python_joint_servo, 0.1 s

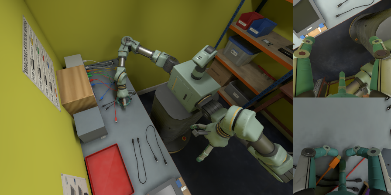R joints 105 58 -118 121 -92 48 -153, 445 -173 807, 15 52 -84, 95 17 28, 24, tips 0 -19 131, 15 9 132, -19 12 131. L joints 155 63 -103 114 -114 160 -101, 270 335 1125, 0 0 -100, 0 -100 0, 142, tips 0 82 147, 71 -41 147, -71 -41 147. Torso joints 221. Base. Camera 630 328 1714, -34 -45 -82, -86 49 9
right.servo_j([1.833, 1.018, -2.061, 2.106, -1.610, 0.835, -2.671])
right.gripper.move(0.024)
right.move_thumb(0.000, -0.019, 0.131)
right.move_index(0.015, 0.009, 0.132)
right.move_middle(-0.019, 0.012, 0.131)
left.servo_j([2.699, 1.099, -1.804, 1.993, -1.984, 2.796, -1.766])
left.gripper.move(0.142)
left.move_thumb(0.000, 0.082, 0.147)
left.move_index(0.071, -0.041, 0.147)
left.move_middle(-0.071, -0.041, 0.147)
torso.move(0.221)
base.move(0.000, 0.000, 0.000)

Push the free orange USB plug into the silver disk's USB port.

right.servo_j([1.826, 1.022, -2.064, 2.109, -1.613, 0.829, -2.669])
right.gripper.move(0.034)
right.move_thumb(0.000, -0.027, 0.134)
right.move_index(0.018, 0.010, 0.133)
right.move_middle(-0.025, 0.013, 0.133)
left.servo_j([2.699, 1.097, -1.804, 1.993, -1.983, 2.796, -1.765])
